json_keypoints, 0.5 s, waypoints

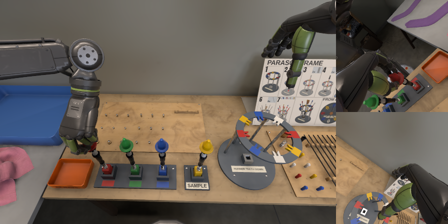R 423 -253 412, 0 0 -100, 100 0 0, 96, tips 15 -12 123, 21 106 124, 4 106 125, -13 107 122, -28 104 102. L 329 217 239, 0 0 -100, 97 -24 0, 17, tips 15 -30 125, 25 -63 125, 6 -62 125, -10 -41 57, -22 -41 52. Base. Head 0 49. Camera 101 -1 620, 66 0 -75, 0 -100 0
{"right": {"points": [423.3, -252.8, 532.0, 365.1, -252.7, 412.1, 481.1, -252.8, 411.9], "thumb": [14.9, -12.0, 123.1], "index": [21.1, 105.7, 124.2], "middle": [3.9, 106.3, 125.3], "ring": [-12.6, 106.7, 121.6], "little": [-28.2, 104.4, 102.2]}, "left": {"points": [329.8, 217.0, 359.5, 347.4, 212.3, 239.4, 311.4, 221.3, 239.5], "thumb": [15.2, -30.2, 124.5], "index": [24.7, -62.8, 125.5], "middle": [6.0, -61.7, 124.5], "ring": [-10.0, -41.4, 56.8], "little": [-21.6, -41.4, 51.5]}, "base": [0.0, 0.0, 0.000], "head": [-0.001, 0.850]}

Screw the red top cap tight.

{"right": {"points": [422.9, -253.1, 531.8, 364.7, -253.0, 411.9, 480.7, -253.1, 411.6]}, "left": {"points": [328.6, 216.7, 359.8, 334.2, 207.2, 239.8, 323.0, 227.2, 239.9], "thumb": [15.2, -33.2, 123.5], "index": [24.3, -61.4, 125.0], "middle": [6.0, -60.8, 124.0], "ring": [-10.4, -42.7, 55.7], "little": [-21.0, -40.8, 51.9]}, "base": [0.0, 0.1, 0.000]}
